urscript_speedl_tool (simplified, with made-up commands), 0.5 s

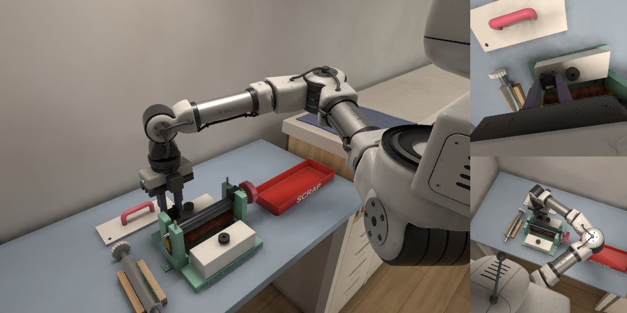R -153 461 545, 0 100 -1, 76 1 65, 28. Base. Camera 555, 0 50 87, 100 0 0

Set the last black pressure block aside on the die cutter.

speedl(in_tool([0.000, 0.000, 0.000, 0.00, 0.00, 0.00]), a=5)
rq_move(158)
set_base([0.000, 0.000, 0.000])
